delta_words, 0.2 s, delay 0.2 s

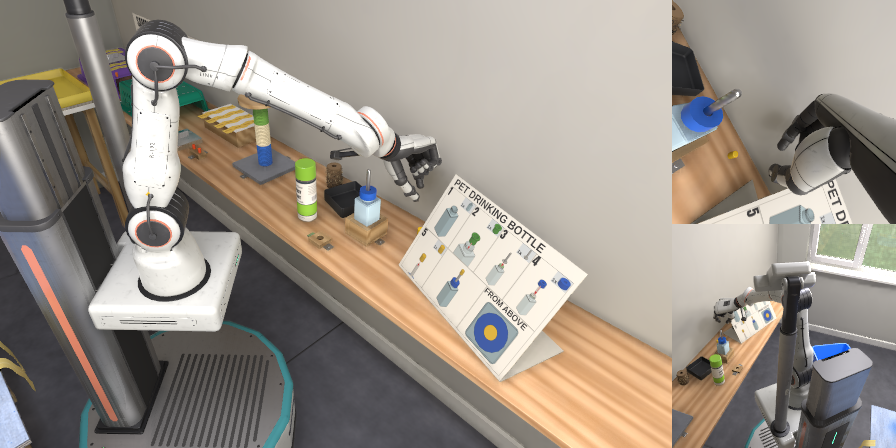R 210 650 1013, 42 91 -2, 42 -18 89, 13, tips 22 42 177, 25 90 178, 6 62 106, -14 57 93, -30 55 85. Base. Camera 838, 0 60 80, 100 0 0

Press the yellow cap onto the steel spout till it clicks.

R right 17 down 71 away 25 tipnear 2 ccw 10 tipright 1 open 1t500500500i501501500m499500500r499500500l500500500 B500500500
